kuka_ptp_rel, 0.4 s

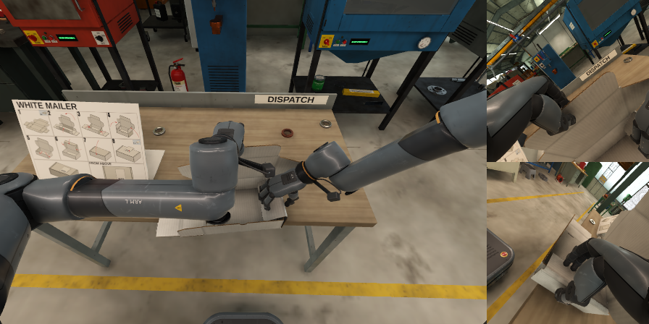R joints 100 54 -145 107 25 22 39, 455 -107 871, 1 3 -100, -8 100 3, 46, tips 17 15 124, 26 78 125, 6 79 125, -15 78 121. L joints 51 48 -70 135 7 -92 87, 500 18 1064, 33 -2 -94, -94 5 -33, 0, tips 17 -38 123, 24 -52 125, 6 -50 124, -13 -48 120. Torso joints 715. Base. Head 0 50. Camera 127 0 1465, 64 0 -77, 0 -100 0

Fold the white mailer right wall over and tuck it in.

R: PTP_REL {A1 2.41, A2 -3.68, A3 -1.36, A4 0.20, A5 -1.75, A6 -3.67, A7 4.69}
R: GRIP(45.1)
R: SET_index({index_x 0.0, index_y 0.5, index_z -1.0})
L: PTP_REL {A1 -0.06, A2 0.00, A3 -0.08, A4 -0.11, A5 -0.09, A6 0.14, A7 0.03}
L: GRIP(0.5)
